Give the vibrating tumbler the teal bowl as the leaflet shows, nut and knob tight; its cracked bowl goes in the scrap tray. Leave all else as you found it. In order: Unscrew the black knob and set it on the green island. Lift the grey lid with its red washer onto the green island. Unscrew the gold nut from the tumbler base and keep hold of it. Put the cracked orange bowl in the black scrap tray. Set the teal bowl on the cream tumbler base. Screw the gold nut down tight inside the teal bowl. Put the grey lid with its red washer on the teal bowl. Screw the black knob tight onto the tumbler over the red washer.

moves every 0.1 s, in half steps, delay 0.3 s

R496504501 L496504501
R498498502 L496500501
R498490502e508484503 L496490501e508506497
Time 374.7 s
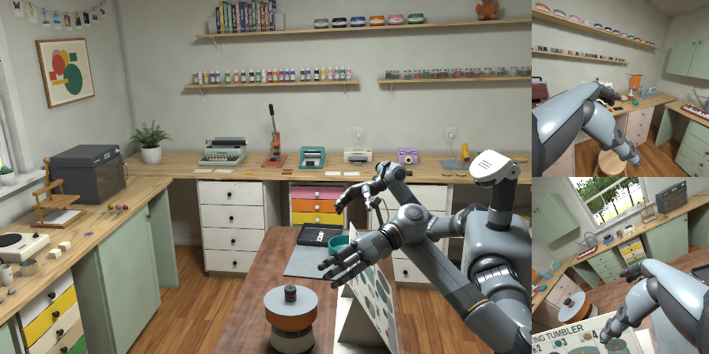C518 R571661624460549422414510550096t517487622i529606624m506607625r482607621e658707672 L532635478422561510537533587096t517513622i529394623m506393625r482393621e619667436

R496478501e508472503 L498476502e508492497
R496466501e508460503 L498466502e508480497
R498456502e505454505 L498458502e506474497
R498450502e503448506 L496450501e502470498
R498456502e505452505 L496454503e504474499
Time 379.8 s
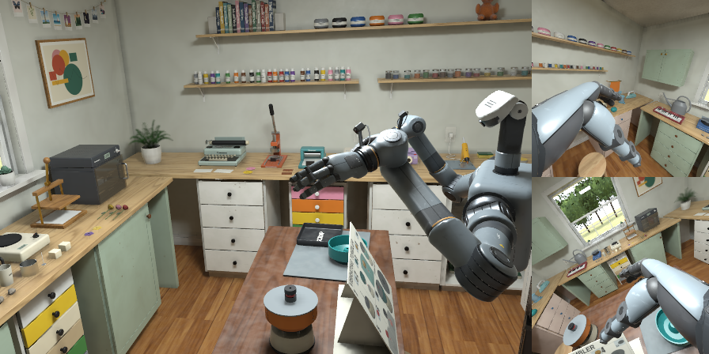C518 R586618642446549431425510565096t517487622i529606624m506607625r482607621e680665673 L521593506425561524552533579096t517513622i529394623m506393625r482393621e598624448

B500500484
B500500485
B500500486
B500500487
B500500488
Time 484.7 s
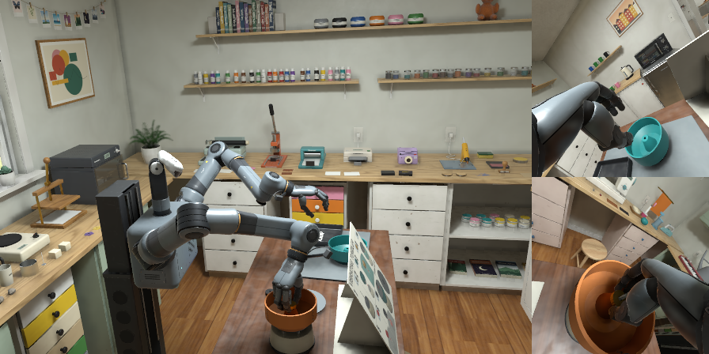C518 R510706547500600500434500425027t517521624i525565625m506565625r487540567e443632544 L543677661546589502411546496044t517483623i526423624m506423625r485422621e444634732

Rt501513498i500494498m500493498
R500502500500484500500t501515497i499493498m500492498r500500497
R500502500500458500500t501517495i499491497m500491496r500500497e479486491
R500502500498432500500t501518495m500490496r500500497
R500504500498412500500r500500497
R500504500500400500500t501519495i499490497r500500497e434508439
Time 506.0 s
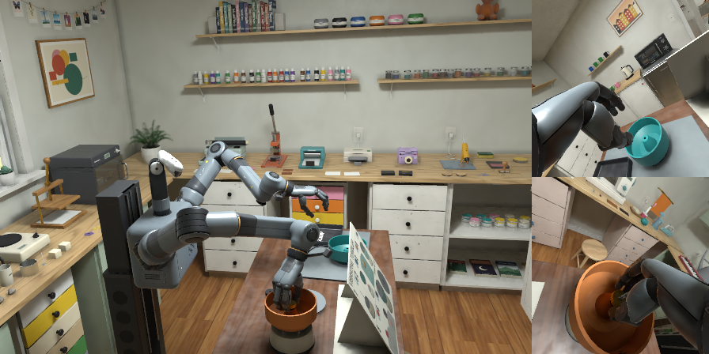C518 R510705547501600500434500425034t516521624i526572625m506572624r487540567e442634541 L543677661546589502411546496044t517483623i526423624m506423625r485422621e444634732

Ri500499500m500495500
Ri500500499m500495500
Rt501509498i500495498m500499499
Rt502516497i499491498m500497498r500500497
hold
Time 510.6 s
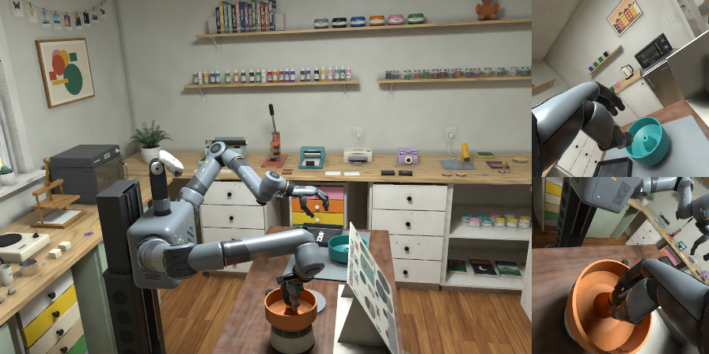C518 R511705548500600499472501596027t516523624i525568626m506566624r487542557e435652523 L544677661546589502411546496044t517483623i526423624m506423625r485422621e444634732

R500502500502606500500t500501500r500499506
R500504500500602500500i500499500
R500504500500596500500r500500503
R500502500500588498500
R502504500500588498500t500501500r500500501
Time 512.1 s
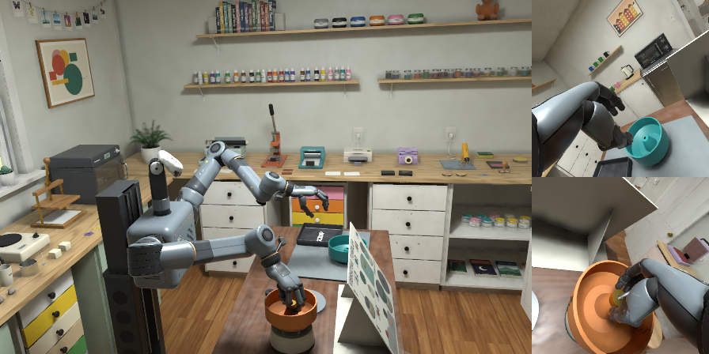C518 R510705547501600501562501421035t517521623i526573625m506572624r487540567e413647517 L543677661546589502411546496044t517483623i526423624m506423625r485422621e444634731

R498502502499606504500e574470564
R497504504499602504500e564456579
R501498504500588502500e548456577
R501496504500566502500
R500500502500534502500
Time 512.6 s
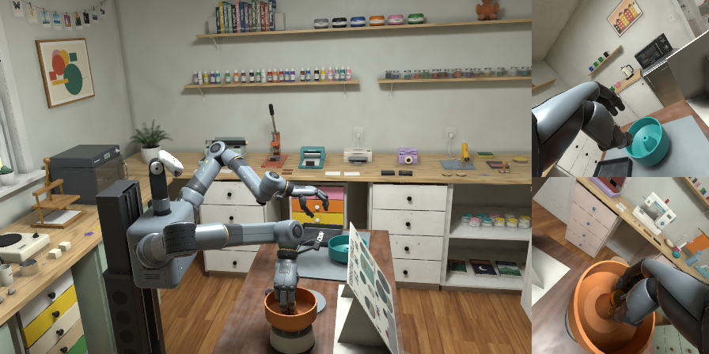C518 R510706547501600501468501405035t517521623i526573625m506573624r487540567e435640530 L544677661546589502411546496044t517483623i526423624m506423625r485422621e444634732

hold
R498502498
hold
hold
Ri500499500m500499500
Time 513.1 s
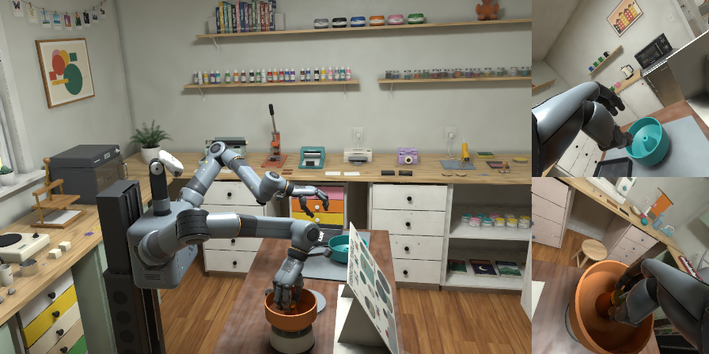C518 R510705547500600500434500425035t517521623i526573625m506573624r487540567e443635541 L544677661546589502411546496044t517483623i526423624m506423625r485422621e444634732

Rt500504500i500495500m500495500
hold
Rt500504500i500495500m500495500
Rt500503500i500495500m500495500
Rt500498500i500498500m500495500
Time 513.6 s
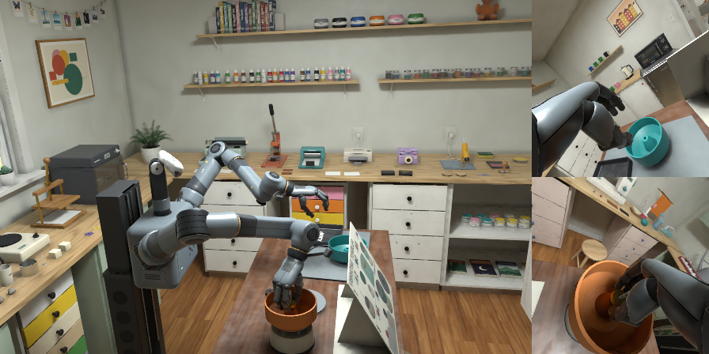C518 R510705547500600500434500425030t517523623i526570625m506570624r487540567e442635541 L544677661546589502411546496044t517483623i526423624m506423625r485422621e444634732

Rt500499500m500499500
Rt500507499i500496499m500498499r500500499
Rt501513497i499493498m500496497r500500497
Rm500495498
Ri499493498m500494498r500500497
R500502500500482500500t501511498r500500497
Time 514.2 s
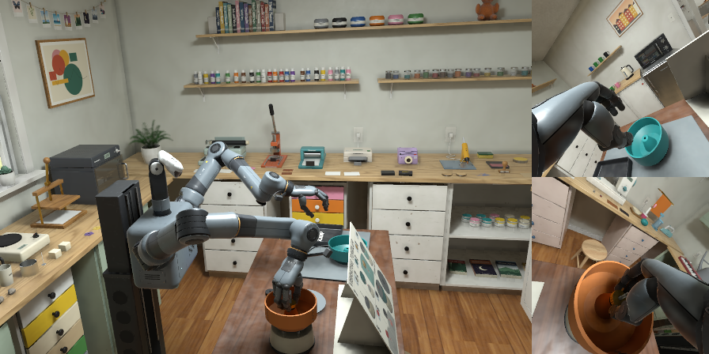C518 R510705547500600500434500425025t517524623i525566625m506565624r487540566e442635541 L543677661546589502411546496044t517483623i526423624m506423625r485422621e444634732

R500502500500454500500r500500497
R500502500500428498500r500500497e459486472
R502502498498408498500r500500497
R502502498498398500500t501513497i499492498m500494498
R502502500500394500500t501515496m500493498r500501498e423512445
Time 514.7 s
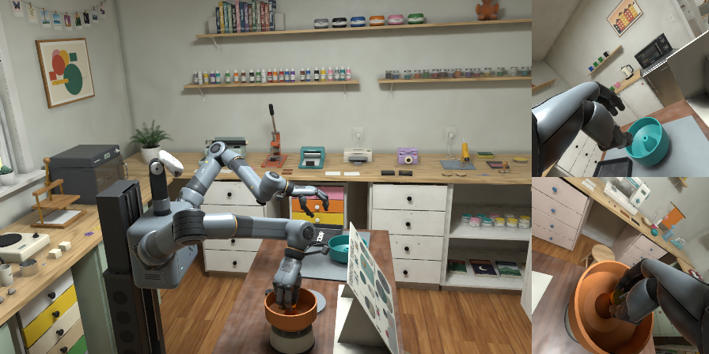C518 R510705547500600500453500412023t517525623i525566624m506565624r487540561e440635539 L544677661546589502411546496044t517483623i526423624m506423625r485422621e444634732

R502504500500396498500t501517496i499491498
R502504500500396498500r500501499
R502504500500396500500m500493497r500501499
R502504498500396500500r500501499
R502506498500396498500
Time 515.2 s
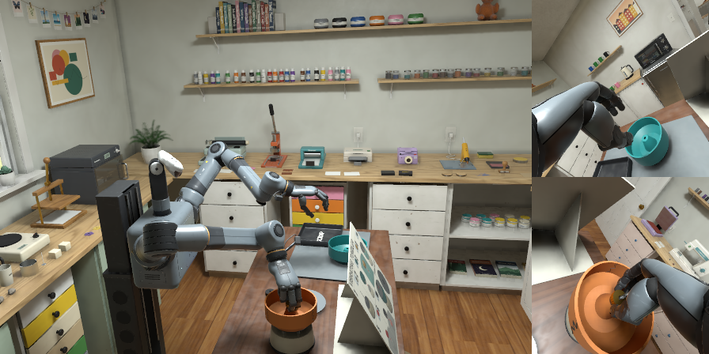C518 R510705547500600500545500410023t517525623i525565625m506564624r487541558e422636525 L543677661546589502411546496044t517483623i526423624m506423625r485422621e444634732

R502506500500396498500
R502506500500400500500
R502506500502408500500
R502506500502412500500
R502506500502414500500
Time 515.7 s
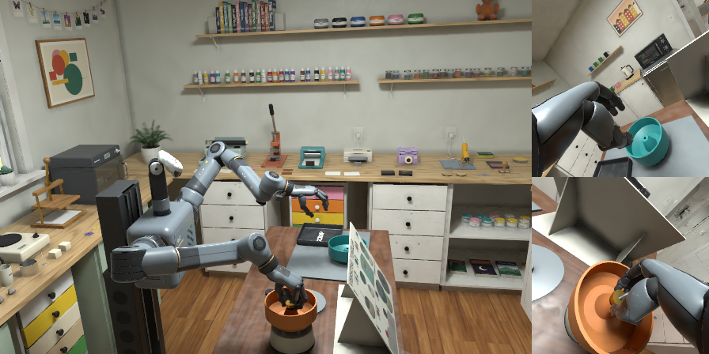C518 R510705548500600499599500487022t517526623i525565625m506564624r487542557e403649514 L543676661546589502411546496044t517483623i526423624m506423625r485422621e444634732

R502504500500414502500
R502504500500412502500e550492507
R502504502502404500500
R502502502502398500500
R502502502502394502500
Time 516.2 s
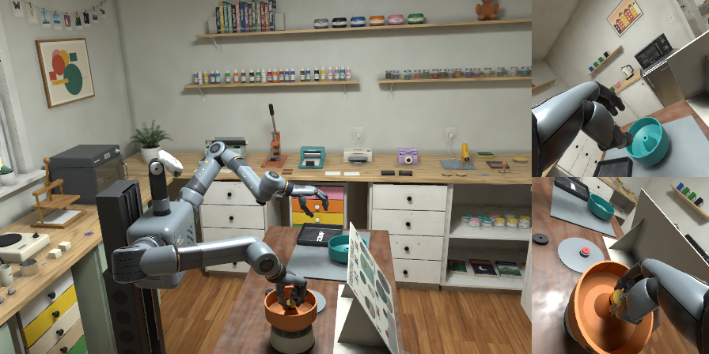C518 R510705547500600498578501563022t517526623i525566625m506564624r487542557e404649514 L543676661546589502411546496044t517483623i526423624m506423625r485422621e444634732

R502502502502394502500
R502502502502396502500
R501502504500408502500e585506540
R501502504500422502500
R501502504500450502500
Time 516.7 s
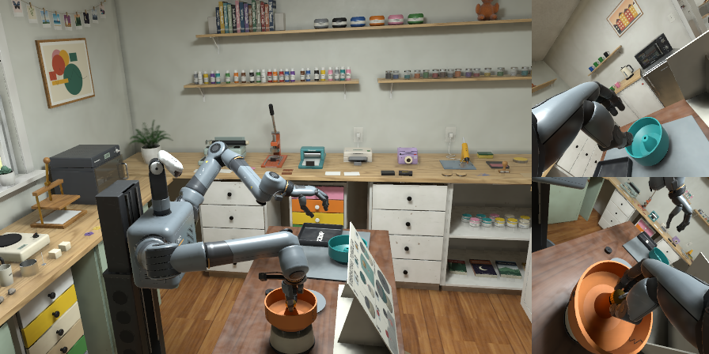C518 R510705547501600500495501600022t517526623i525566625m506565624r487542557e424650519 L543677661546589502411546496044t517483623i526423624m506423625r485422621e444634732

hold
R502502502500496502500
hold
Rt500514496i499491497m500493498r500501500
Rt500506499i500496499m500497499
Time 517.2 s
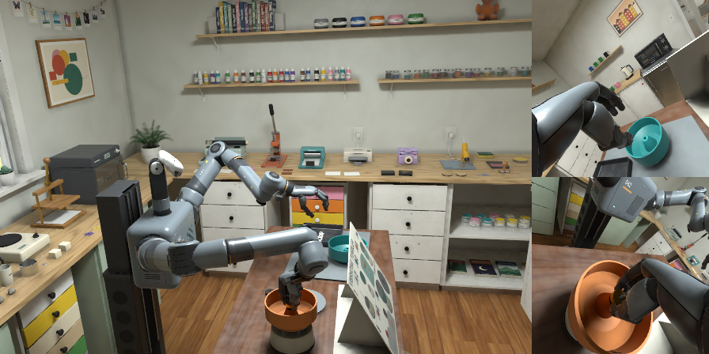C518 R510705548501600500450501586022t517526623i525566625m506565624r487542557e438652525 L543677661546589502411546496044t517483623i526423624m506423625r485422621e444634731

R502502502500502500500t500499500i500501500m500501500r500499500
R502502502500514500500r500499500
R502502502502530500500t500499500i500502500m500502500
R502502502502556500500t500498500i500502500m500502500e457488478
R500502500500586502500t500497500i500503500m500504500
R498502500500604502500t500496500i500505500m500505500r500499504
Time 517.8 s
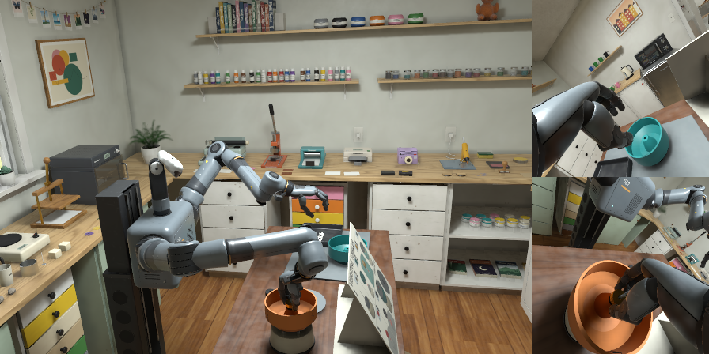C518 R510705548501600500453501588026t518524624i525568625m506566624r487542557e437652525 L543677661546589502411546496044t517483623i526423624m506423625r485422621e444634732

R498502500502608500500i500503500r500498506e399486468
R500502500502606498500t499499500r500498506
R500504500500604500500t499501500m500501500r500500506
R500504500500602500500
R500502500500594498500t500501500
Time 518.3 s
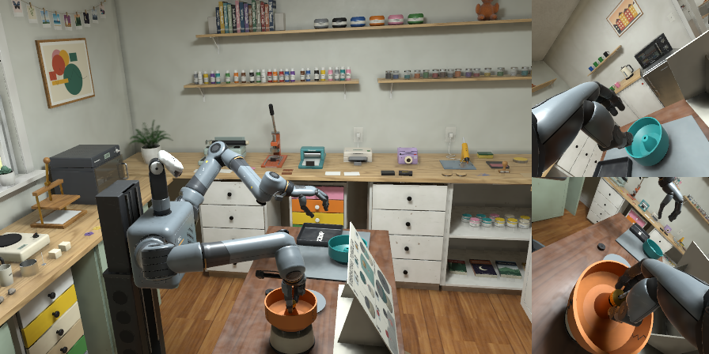C518 R510705548499600499528501596035t517520624i526573625m506571624r487541560e419649517 L543677661546589502411546496044t517483623i526423624m506423625r485422621e444634732

R500502500500588498500r500500501
R500502502500586498500
R502502502500586498500
R502502500500592500500e510490503
R502502500498600500500
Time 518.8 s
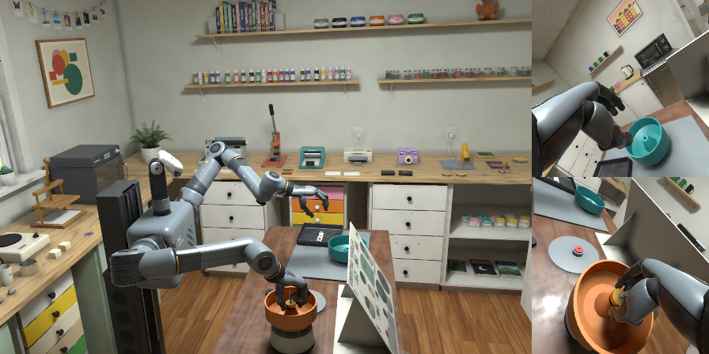C518 R510705547499600500592501539035t517521624i526573625m506572625r487540566e402651513 L543677661546589502411546496044t517483623i526423624m506423625r485422621e444634732

R502500500498608500500
R500504500498610500500
R500502500498610500500e584460535
R500502500498608502500
R500498500498608502500
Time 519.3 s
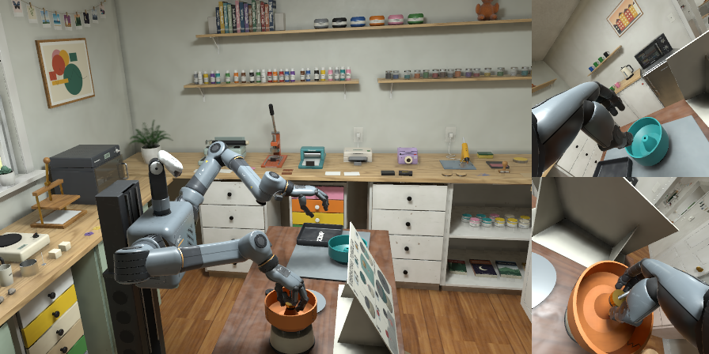C518 R510705547500600501589501454035t517521624i526573625m506572625r487540566e406649515 L543677661546589502411546496044t517483623i526423624m506423625r485422621e444634731

R498500502500606502500e585470556
R498502502500608502500
R499502504499608504500e574472568
R499502504499598504500e561466573
R501498504500580502500e544466566
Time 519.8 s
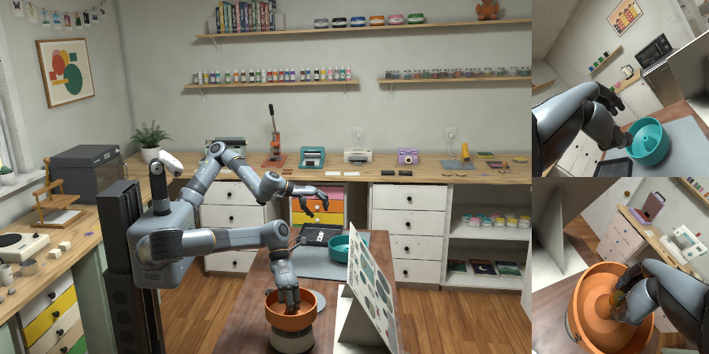C518 R510705547501600501509501400035t517521624i526573625m506572625r487540566e428640526 L544677661546589502411546496044t517483623i526423624m506423625r485422621e444634732

R499500504500552502500e526478546
R500500502500522502500
hold
hold
Rt500501500i500498500
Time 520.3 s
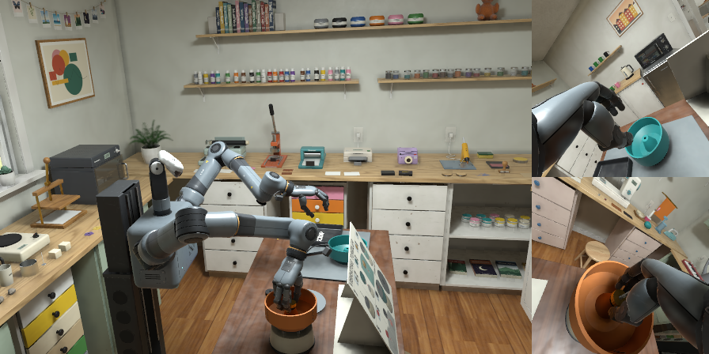C518 R510705547501600500436500424035t517521624i526573625m506572625r487540566e442634541 L544677661546589502411546496044t517483623i526423624m506423625r485422621e444634731

Rt500505500i499493500m500495500
Rt500505500
Rt500505500i499493499m500495500
Rt500499500i500498499m500495500
Rt500499500m500495500
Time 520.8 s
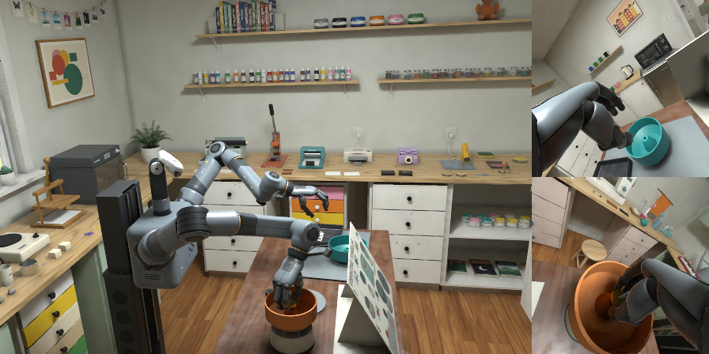C518 R510705547500600500434500425032t517522624i526570625m506571625r487540566e443634542 L544677661546589502411546496044t517483623i526423624m506423625r485422621e444634731

Rm500495500
Rt501506499i500498500m500499499
Rt501512497i500495499m500497498r500500498
Rt501515497i500494499m500496498r500500497
R500502500t501513497m500495498
R500502500500484500500i499493498r500500497
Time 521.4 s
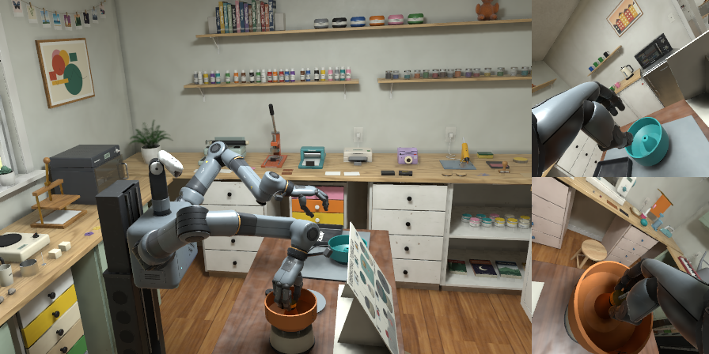C518 R510705547500600500434500425025t517523624i525566625m506564625r487540566e443634542 L543677661546589502411546496044t517483623i526423624m506423625r485422621e444634732

R500502498500458498500r500500497
R500502498500430498500
R500502498500410500500t502513497m500494498r500500497e445488462
R500502498500402500500t502515497i499492498
R502502498500398498500t502517496m500493498r500501497
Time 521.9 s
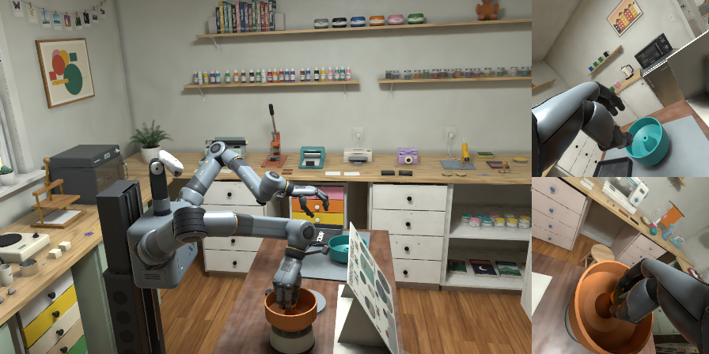C518 R510705547500600500451500413023t516525623i525566625m506564624r487540561e440633540 L544677661546589502411546496044t517483623i526423624m506423625r485422621e444634732

R502504498500396498500i499491498
R502504498500398498500
R502504498500398498500r500501499
R502504498500398500500
R502504500500396500500
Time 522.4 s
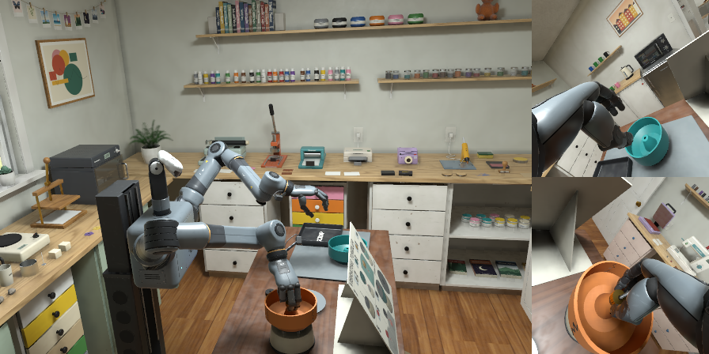C518 R510705547500600500541500409022t516525623i525565625m506563624r487541558e423635527 L543676661546589502411546496044t517483623i526423624m506423625r485422621e444634732

R502506500500396498500
R502506500502402498500
R502506500502408500500
R502506502500412500500
R502506502500412500500
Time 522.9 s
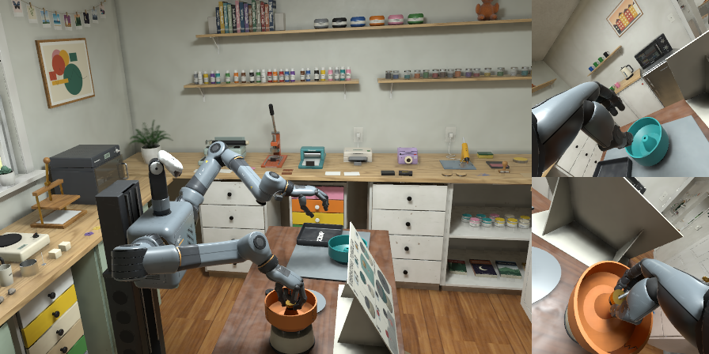C518 R510704547500600500598500481022t516525623i525565625m506563624r487542557e403648515 L543676661546589502411546496044t517483623i526423624m506423625r485422621e444634732

R502504502500414500500
R502502502500410500500e546498504
R502502502500404500500
R499500504500398500500
R499498504500396502500
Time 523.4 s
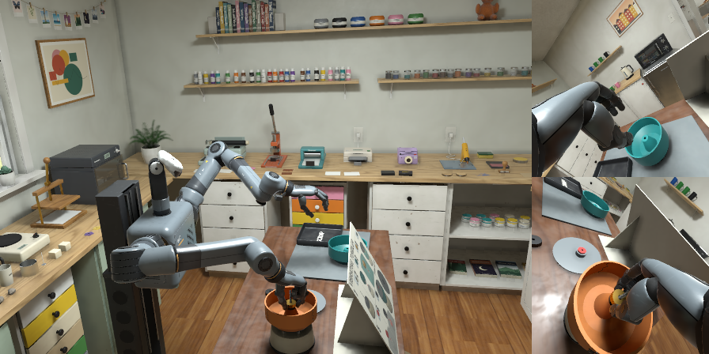C518 R510704547501600499582500558022t517526623i525566625m506563624r487542557e403649514 L543676661546589502411546496044t517483623i526423624m506423625r485422621e444634732

R501496504500396502500
R501496504500396502500
R499498504500406502500
R500500502500422502500e568506535
R498500500498450502500
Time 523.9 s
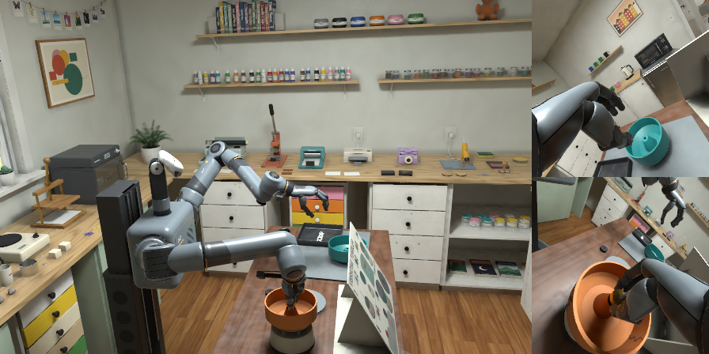C518 R510704548501600500502500600022t516526623i525566625m506563624r487542557e423650518 L544677661546589502411546496044t517483623i526423624m506423625r485422621e444634732

R498500500498480502500
Rm500494497r500501499
R500502500t501511497i499493498m500496498
hold
R500494502
